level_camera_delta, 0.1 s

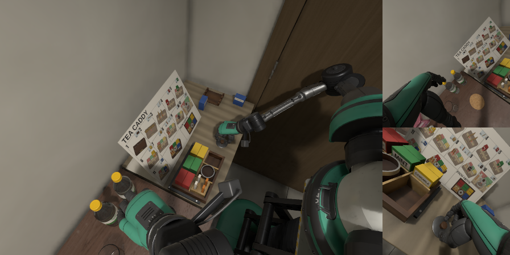R 186 822 492, 0 100 0, -93 0 37, 15, tips 15 26 124, 15 67 125, 7 43 74, -10 40 66, -22 39 60. L -54 447 80, 0 100 0, 76 0 -66, 96, tips 15 12 123, 21 -106 124, 4 -106 125, -13 -107 122, -28 -104 102. Base. Camera 848, 3 82 57, 100 -4 0

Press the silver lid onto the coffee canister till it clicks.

R500500500500500500496t500504500i500496500m499500500l500500500 L500500500 B500500500
